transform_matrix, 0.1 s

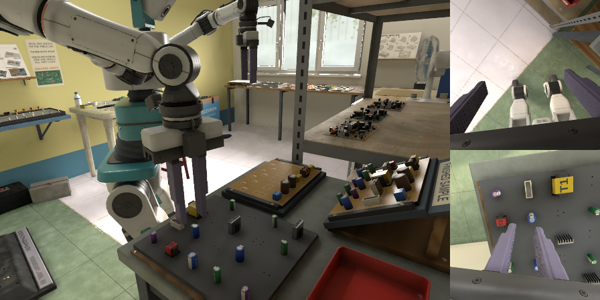R 170 -598 943, 1 0 -100, 90 44 0, 31. L 438 39 1118, 0 0 -100, 0 -100 0, 128. Base. Camera 170 -1041 1217, 14 93 -34, 99 -16 -4
right matrix: -0.439 0.898 0.005 0.170 0.898 0.439 -0.001 -0.598 -0.003 0.004 -1.000 0.943; gripper: 0.031
left matrix: 1.000 0.000 0.001 0.438 0.000 -1.000 -0.002 0.039 0.001 0.002 -1.000 1.118; gripper: 0.128
base: 0.000 0.000 0.000

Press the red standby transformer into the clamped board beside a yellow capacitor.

right matrix: -0.630 0.777 -0.003 0.136 0.777 0.630 -0.001 -0.617 0.001 -0.003 -1.000 0.933
left matrix: 1.000 0.000 0.002 0.439 0.000 -1.000 -0.001 0.039 0.002 0.001 -1.000 1.119
